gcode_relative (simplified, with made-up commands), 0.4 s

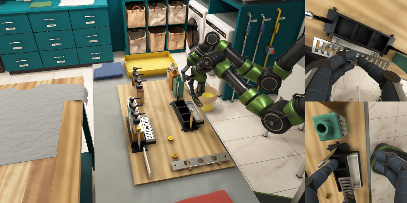R 596 -301 160, 5 2 -100, -91 -41 -5, 68, tips 0 -43 145, 12 42 146, -12 42 147. L 573 -167 153, 9 1 -100, 67 -74 6, 1, tips 0 9 145, 12 -9 147, -12 -9 147. Base. Camera 543 856 835, 19 -79 -59, -97 -22 -1

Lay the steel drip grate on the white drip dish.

T1 G91 G1 X0.0 Y0.0 Z0.0 A0.0 B0.0 C0.0 S68.3
T2 G91 G1 X0.8 Y-6.9 Z-57.8 A-0.2 B0.0 C-1.0 S0.0
